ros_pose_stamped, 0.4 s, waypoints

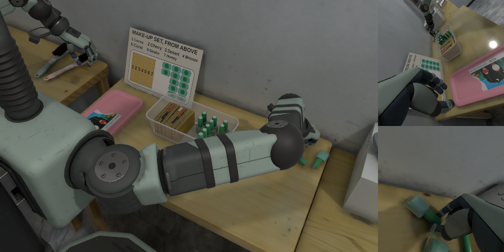R 621 -399 12, 9 12 -99, 81 -59 0, 5, tips 12 26 104, 13 51 105, 5 37 61, -8 34 54. L 399 281 174, 1 0 -100, -47 88 -1, 23, tips 12 -22 104, 18 -57 105, 4 -57 106, -11 -57 102. Base. Camera -146 -520 795, 57 41 -71, 57 -82 -1
right_pose: {position: {x: 0.6210, y: -0.3995, z: 0.0123}, orientation: {x: -0.889, y: -0.453, z: -0.066, w: 0.032}}
right_gripper: {position: 0.0055}
right_thumb: {thumb_x: 0.0125, thumb_y: 0.0256, thumb_z: 0.1045}
right_index: {index_x: 0.0132, index_y: 0.0507, index_z: 0.1053}
right_middle: {middle_x: 0.0052, middle_y: 0.0366, middle_z: 0.0614}
right_ring: {ring_x: -0.0083, ring_y: 0.0341, ring_z: 0.0544}
left_pose: {position: {x: 0.3987, y: 0.2814, z: 0.1742}, orientation: {x: -0.242, y: 0.970, z: -0.003, w: 0.004}}
left_gripper: {position: 0.0226}
left_thumb: {thumb_x: 0.0122, thumb_y: -0.0217, thumb_z: 0.1042}
left_index: {index_x: 0.0177, index_y: -0.0567, index_z: 0.1051}
left_middle: {middle_x: 0.0037, middle_y: -0.0570, middle_z: 0.1057}
left_ring: {ring_x: -0.0107, ring_y: -0.0568, ring_z: 0.1023}
base: {forward: 0.0000, left: 0.0000, turn_left: 0.000}

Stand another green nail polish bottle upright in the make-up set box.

right_pose: {position: {x: 0.6246, y: -0.3950, z: 0.0285}, orientation: {x: -0.887, y: -0.452, z: -0.089, w: 0.043}}
right_gripper: {position: 0.0023}
right_thumb: {thumb_x: 0.0126, thumb_y: 0.0277, thumb_z: 0.1040}
right_index: {index_x: 0.0133, index_y: 0.0494, index_z: 0.1048}
right_middle: {middle_x: 0.0052, middle_y: 0.0365, middle_z: 0.0611}
right_ring: {ring_x: -0.0083, ring_y: 0.0341, ring_z: 0.0543}
left_pose: {position: {x: 0.3989, y: 0.2813, z: 0.1742}, orientation: {x: -0.242, y: 0.970, z: -0.004, w: 0.004}}
left_gripper: {position: 0.0232}
left_thumb: {thumb_x: 0.0125, thumb_y: -0.0210, thumb_z: 0.1042}
left_index: {index_x: 0.0177, index_y: -0.0567, index_z: 0.1052}
left_ring: {ring_x: -0.0107, ring_y: -0.0563, ring_z: 0.1023}
